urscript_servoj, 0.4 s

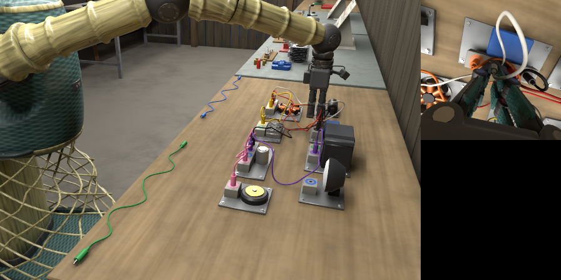R joints 113 0 33 49 -32 -72 39, 986 -12 61, 0 -1 -100, -22 -98 1, 12. Torso joints 489. Base. Camera 755 -1140 501, -8 89 -44, 100 10 0
servoj([1.9788, -0.0076, 0.5802, 0.8487, -0.5620, -1.2526, 0.6773])
rq_move(228)
set_torso([0.489])
set_base([0.000, 0.000, 0.0000])

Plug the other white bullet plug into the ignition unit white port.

servoj([1.9934, -0.0068, 0.5815, 0.8518, -0.5566, -1.2606, 0.6773])
rq_move(255)
set_base([0.000, 0.000, 0.0001])
